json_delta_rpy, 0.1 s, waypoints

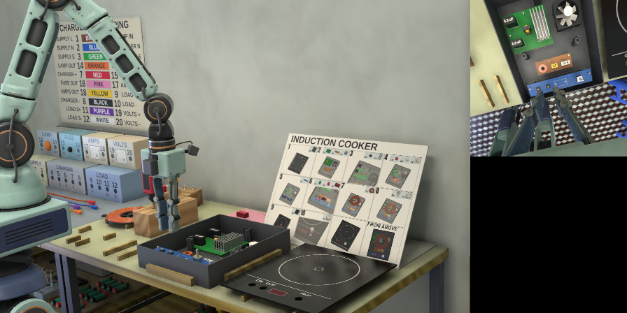R 290 -226 124, -1 0 -100, -1 -100 0, 24. Base. Camera -723 -1418 613, 71 67 -21, 67 -74 -7

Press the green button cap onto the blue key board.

{"arm": {"position": {"x": -0.1, "y": 0.3, "z": -0.7}, "rotation": {"roll": -0.2, "pitch": -0.4, "yaw": 0.0}}, "base": {"forward": 0.0, "left": 0.4, "turn_left": 0.0}}
